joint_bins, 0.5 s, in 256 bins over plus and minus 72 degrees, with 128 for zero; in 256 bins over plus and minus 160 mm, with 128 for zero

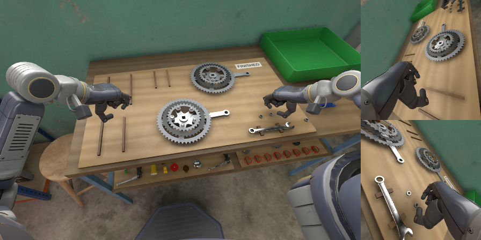R joints 94 85 -100 91 109 -51 -43, 429 -423 30, -1 0 -100, 85 52 -1, 12, tips 17 27 107, 17 66 107, 7 43 74, -10 40 66, -21 39 60. L joints 52 55 -61 110 67 -88 -8, 451 144 101, 0 0 -100, -64 77 0, 19, tips 17 -23 106, 17 -71 108, 6 -44 74, -10 -40 66, -21 -39 60. Torso joints 510. Base. Camera 103 -12 539, 55 -8 -83, -15 -99 0

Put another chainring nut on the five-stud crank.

129 126 124 129 127 133 128 34 128 128 128 128 128 128 128 128 128 128 128 128 128 128 128 128 129 128 128 128 128 128 51 128 128 128 128 128 128 128 128 128 128 128 128 128 128 128 126 128 128 128
